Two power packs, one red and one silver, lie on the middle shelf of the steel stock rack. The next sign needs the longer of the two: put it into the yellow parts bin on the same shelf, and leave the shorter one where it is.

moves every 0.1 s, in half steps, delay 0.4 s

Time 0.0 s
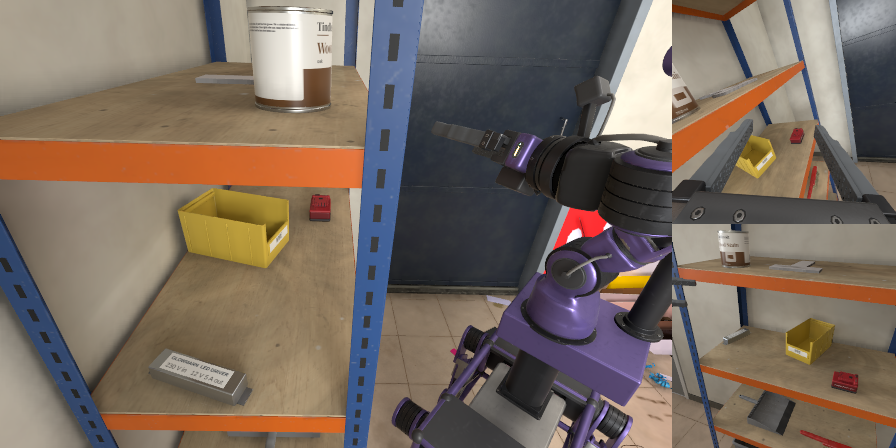C529 R548535378461507592585540534080e655531353

hold
Re493488516
Re480472542
Re470464558
Re464464563
R498500501e460468561
Re457474558
R498502501e456480554
Re458484547
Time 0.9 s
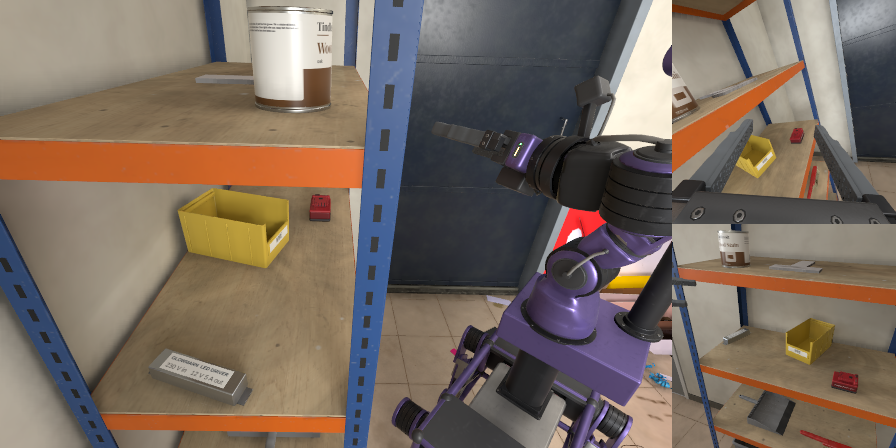C529 R548535378460507592585540534080e649524364

Re463488540
Re468492531
Re475494523
R496506501497498497500
R484518503495492491500
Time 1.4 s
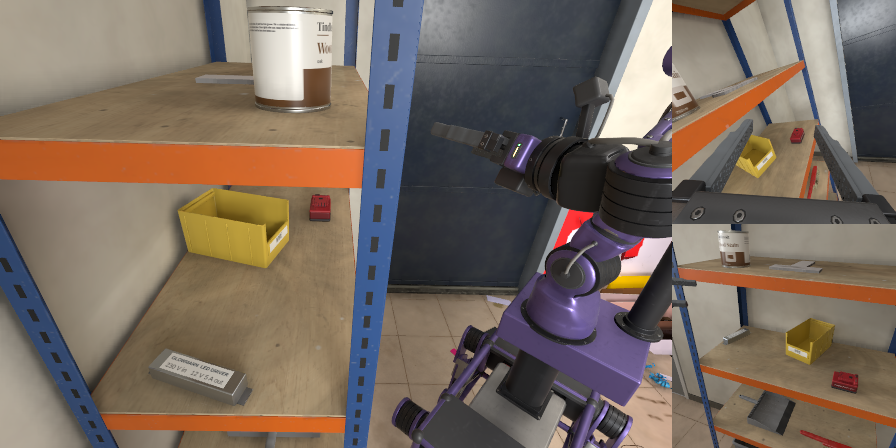C529 R548535378460507591585540534080e638519378

R473534504493484485500
R465546508491478479500
R464554509488474476500
R464560509487474474500
R465564508487474474500
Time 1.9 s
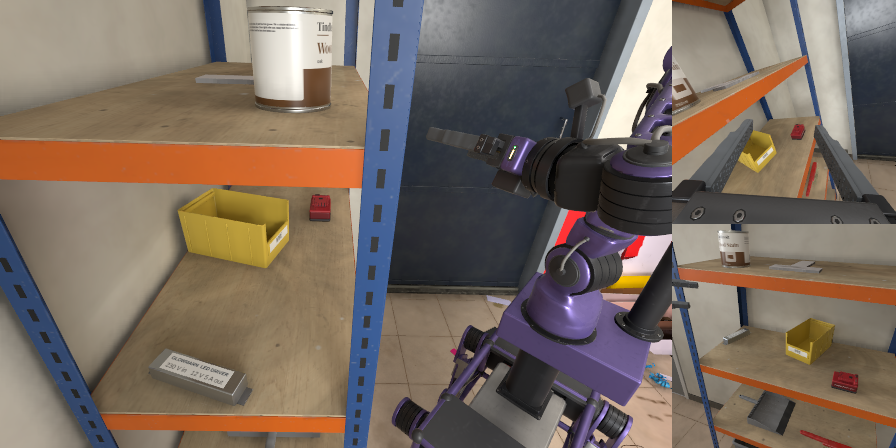C529 R545539379456512589585536538080e634517385

R465566508488472476500e482502561
R465568508488470476500e484504562
R464568509487470477500e481506562
R459570507488470479500e480508560
R457570507489470480500e479510556
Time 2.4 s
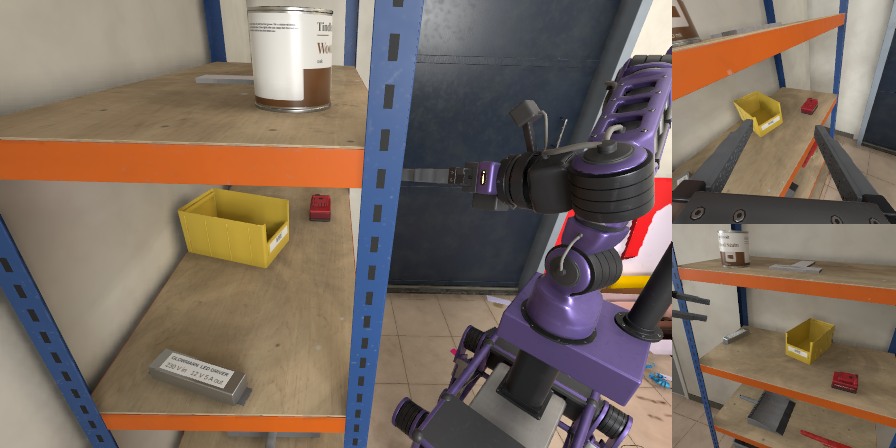C529 R536555381441533574581521555080e628516400

R450570505489468480500e478510549
R442568501489466483500e478510543
R436566498490466485500e477512535
R431564494490466485500e469512528
R420560490491464486500e455516527
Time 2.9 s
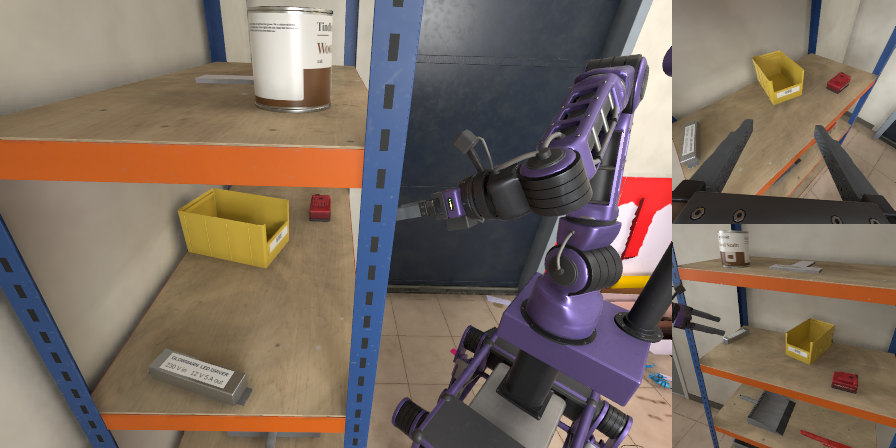C529 R524573383432552551566513574080e623518415

R412556487493464488500e435526537
R407554478494464489500e414540547
R402550471495464491500
R400544465498466494500
R400538460501468494500
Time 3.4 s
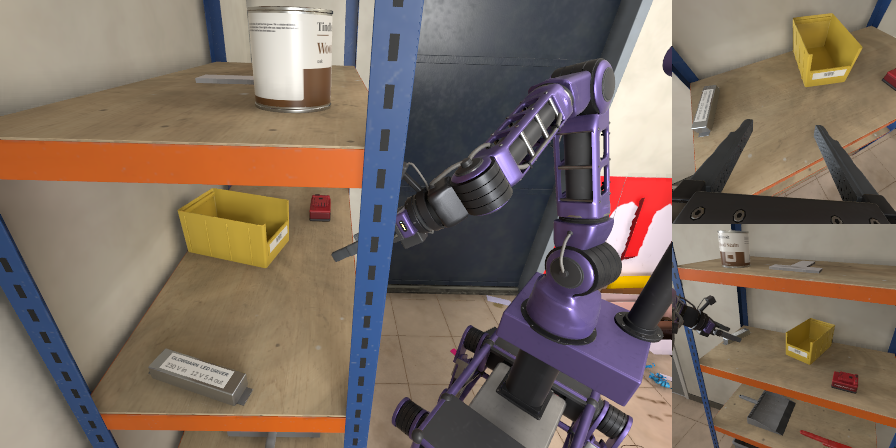C529 R505590381428565524541512590080e612523422

R402532453502470496500
R404526449505474496500
R408522444506476498500
R410520437509478498500
R414518436509482498500
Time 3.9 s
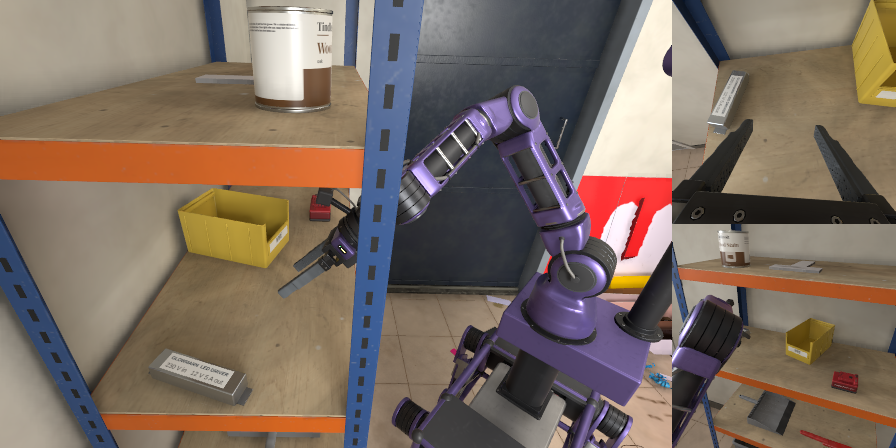C529 R479602370429570501513511599080e585539430

R421518435510486500500
R432518445508492501500
R445516455507496499500
R463512471506498501500
R483504485
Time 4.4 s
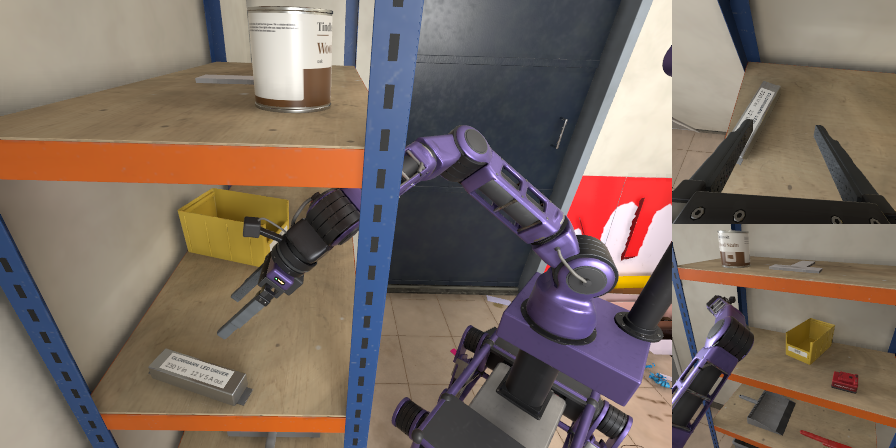C529 R456608354432573493494504600080e564557418

hold
hold
hold
hold
R497510497500506500500
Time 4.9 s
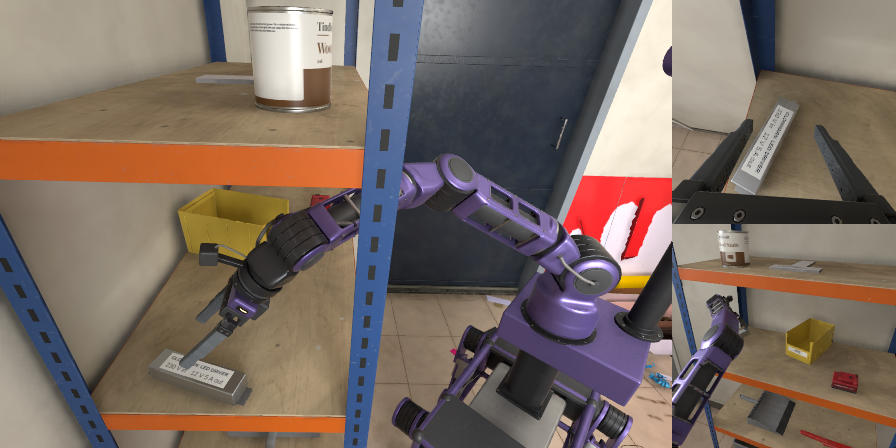C529 R447611346432573494492500600080e557564407

R495524491500514500500
R492540484500518500500
R490548482500520500500
R491552486500516500500
R494546492500510500500
R496534498
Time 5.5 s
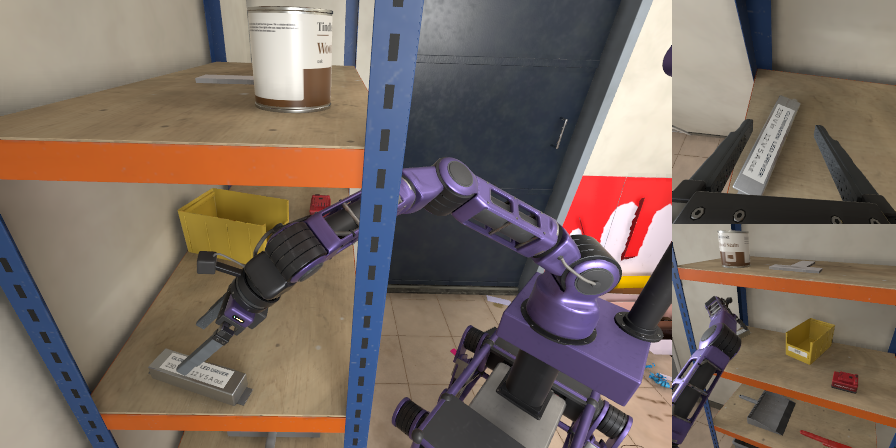C529 R446616345432573500500500600080e556566403

R496526498500502500500
hold
R499504498
hold
hold
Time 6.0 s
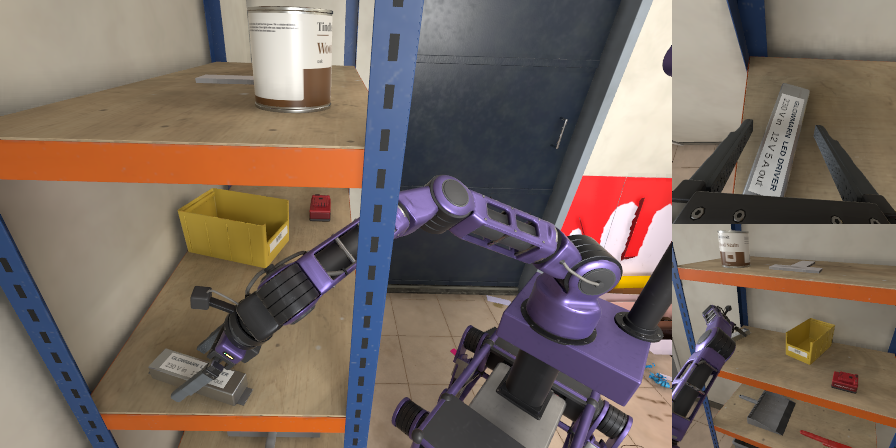C529 R445626343432573506509500600080e553572397

R500500500500500500460
R500500500500500500460
R500500500500500500460
R501500502500500500460
R501500502500500500460
R500502500500500500490
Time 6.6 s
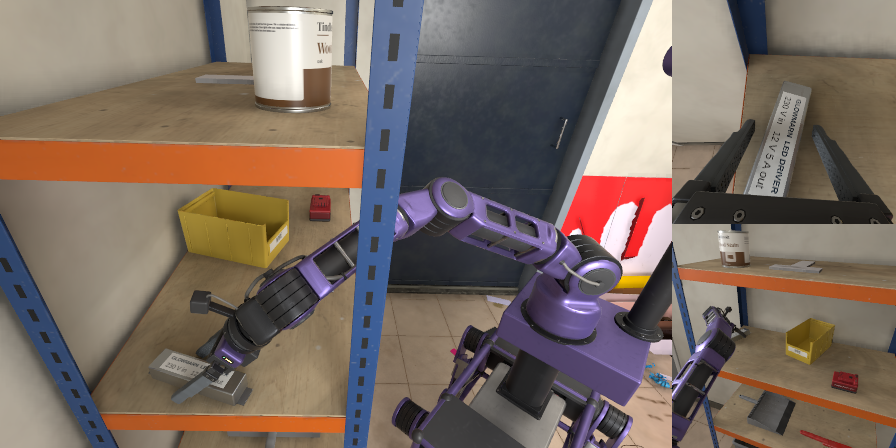C529 R444627343432573506509500600060e553572397

R500498500500500500490
R498482507499502498490
R495460519500504497500
R492440538499506496500
R489432556499508496500
R485434574500508497500
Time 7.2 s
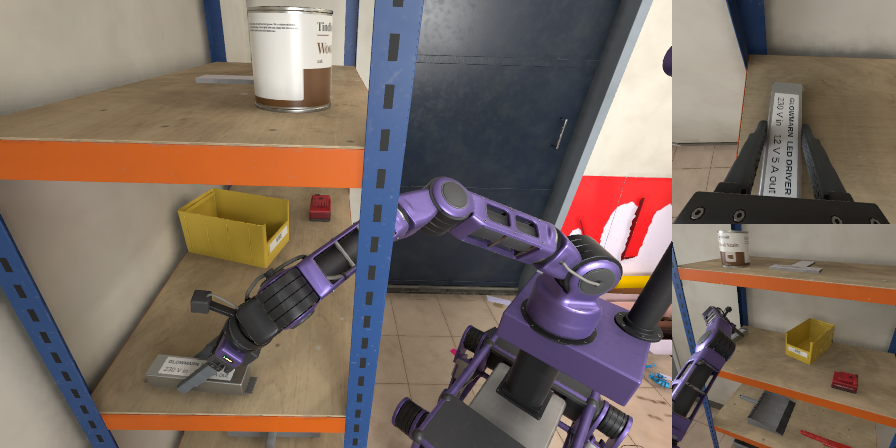C529 R445627343432573506510500600042e553572397

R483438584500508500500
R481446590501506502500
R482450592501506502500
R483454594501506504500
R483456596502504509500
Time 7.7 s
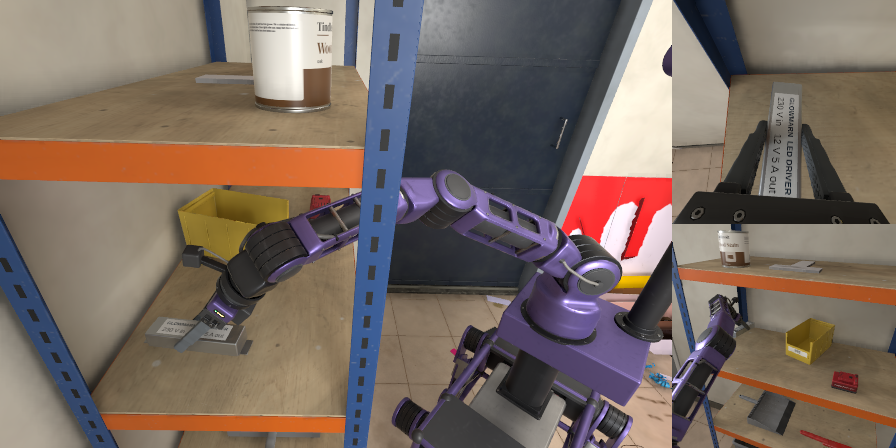C529 R441611357435576510516500599042e555568401

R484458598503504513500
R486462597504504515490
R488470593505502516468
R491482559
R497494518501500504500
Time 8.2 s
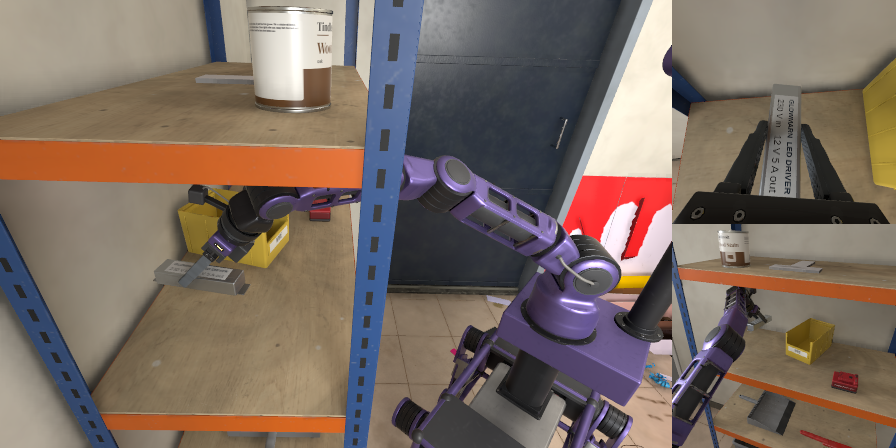C529 R436599382432572514520500598032e558563413

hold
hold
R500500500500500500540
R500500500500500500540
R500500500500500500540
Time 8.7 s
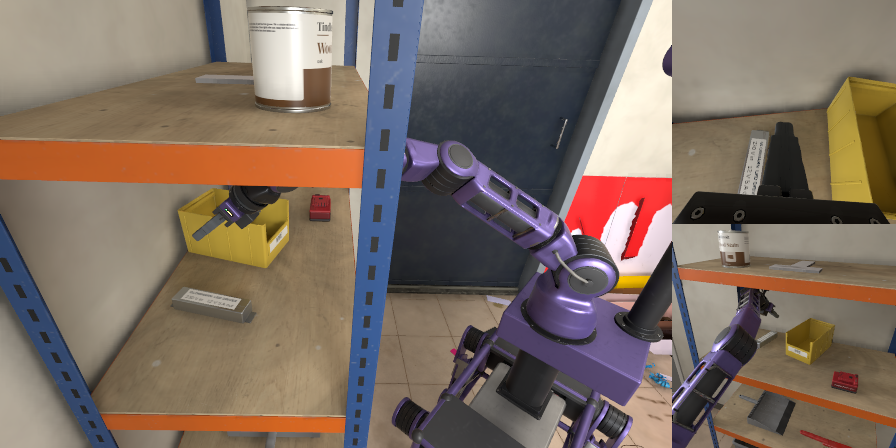C529 R434593397426565517522499598000e562561421

R500500500500500500540
R500500500500500500540
R500500500500500500537
hold
hold
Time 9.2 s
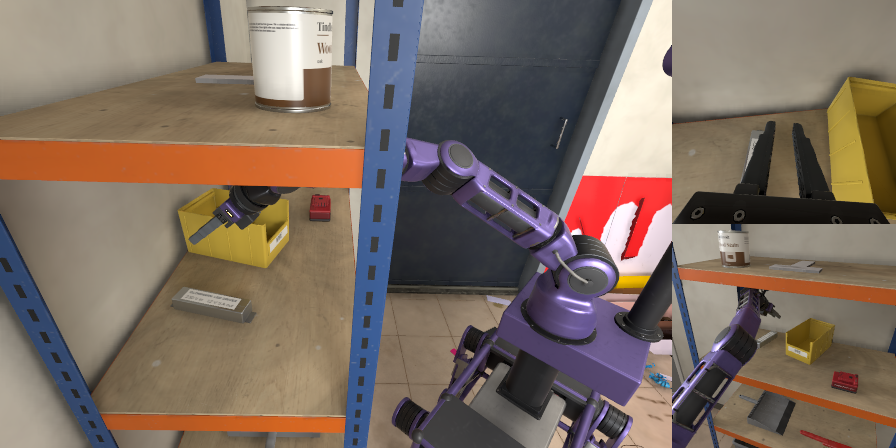C529 R434593397426565517522499598036e562561421

R500502497
R500516487
R500538474499500498500
R501560466499502498500
R501574463499502498500
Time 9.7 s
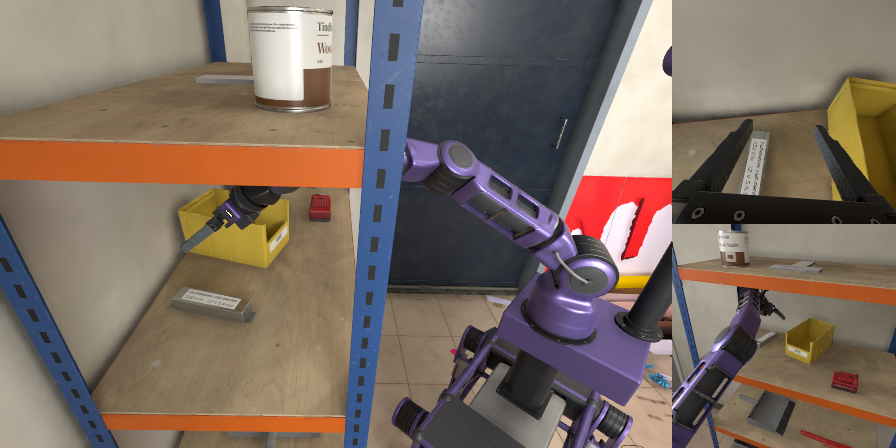C529 R434593397426565517522499598080e562561421

R502582465
R506588469499502498500
R508582478
R508568488
R508552494
